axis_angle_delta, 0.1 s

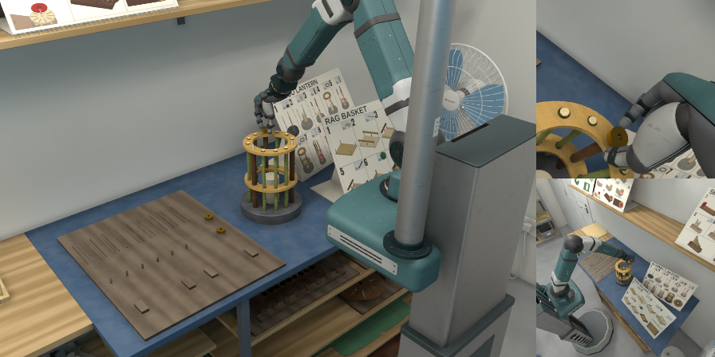R 636 -66 1099, 0 0 -100, 99 -14 0, 16, tips 14 26 125, 16 68 126, 7 44 70. Base. Camera -541 906 1764, 67 -56 -48, -65 -76 -2

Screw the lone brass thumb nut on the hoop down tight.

position: 0.0 0.0 0.0; gripper: 1.1; thumb: -1.4 0.5 0.0; index: 1.3 -0.4 0.0; middle: 0.0 0.0 -0.1
base: 0.0 0.0 0.0
